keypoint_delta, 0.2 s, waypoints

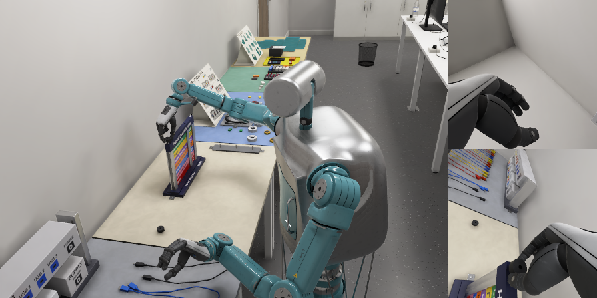R -279 731 1498, -1 100 1, -70 0 -71, 11, tips 15 30 124, 15 66 125, 6 45 63. L -206 785 801, -60 17 -78, 11 98 13, 32, tips 14 -23 125, 21 -70 125, 4 -70 125. Base. Camera 1005, -3 47 88, 100 6 0

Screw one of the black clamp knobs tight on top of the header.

R500503500493500492507500508t502517494i503483495m500500500 L500500500500505501499496500t500500500i500500500m500500500 B500500500
